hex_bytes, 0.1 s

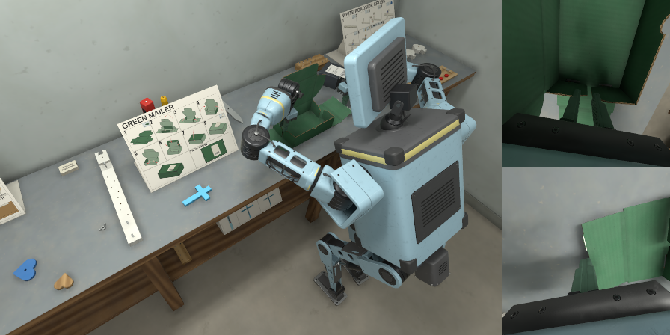R 472 1021 1238, -2 100 -1, -82 -2 -57, 0. L 146 980 1023, -1 100 2, 49 3 -87, 22. Base. Camera 1053, 0 78 62, 100 0 0

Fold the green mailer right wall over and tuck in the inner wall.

7FC81E7C7755801807FFF800800800800800800C3F800800800
